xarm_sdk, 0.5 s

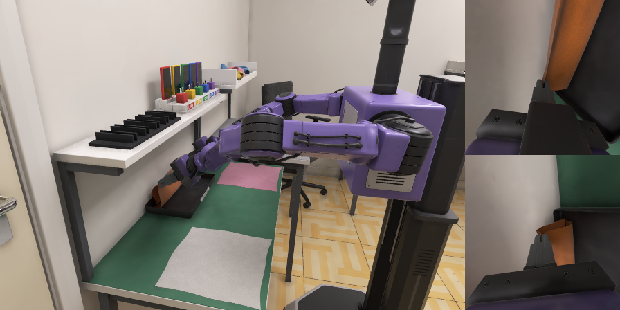R 700 -157 821, 85 -1 -52, -52 1 -85, 2. L 703 58 820, 85 -1 -52, -52 1 -85, 2. Base. Camera 310 873 1254, 18 -92 -35, -98 -19 2
right.set_servo_cartesian([700.2, -157.4, 820.6, -121.6, -0.1, -90.9])
right.set_gripper_position(18)
left.set_servo_cartesian([703.1, 58.0, 820.0, -121.6, 0.1, -90.8])
left.set_gripper_position(19)
base.move(0.0, 0.0, 0.0)

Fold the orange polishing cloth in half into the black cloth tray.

right.set_servo_cartesian([669.7, -156.9, 793.0, -128.5, 0.1, -90.9])
right.set_gripper_position(0)
left.set_servo_cartesian([672.9, 58.3, 792.5, -128.2, 0.0, -90.8])
left.set_gripper_position(0)
